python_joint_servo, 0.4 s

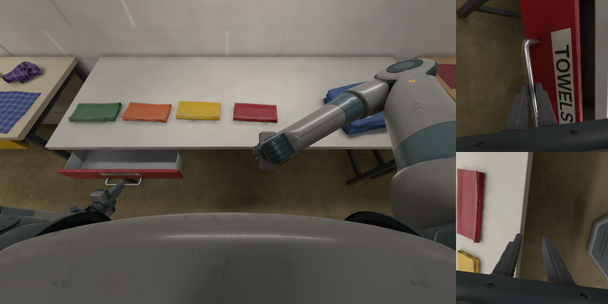R joints 80 30 -121 140 33 -87 31, 442 -134 932, 43 -1 -90, -90 2 -43, 39. L joints 31 71 -119 91 -66 -54 67, 363 563 715, 79 1 -61, 61 0 79, 14. Torso joints 841. Base. Head 0 62. Camera 119 2 1547, 47 0 -88, 0 -100 0
right.servo_j([1.400, 0.530, -2.119, 2.438, 0.577, -1.521, 0.549])
right.gripper.move(0.039)
left.servo_j([0.549, 1.236, -2.071, 1.595, -1.153, -0.940, 1.172])
left.gripper.move(0.014)
torso.move(0.841)
base.move(0.000, 0.000, 0.000)
head.move(-0.001, 1.082)

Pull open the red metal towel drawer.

right.servo_j([1.400, 0.529, -2.119, 2.438, 0.577, -1.522, 0.549])
left.servo_j([0.466, 1.252, -2.083, 1.617, -1.195, -1.024, 1.185])
left.gripper.move(0.000)
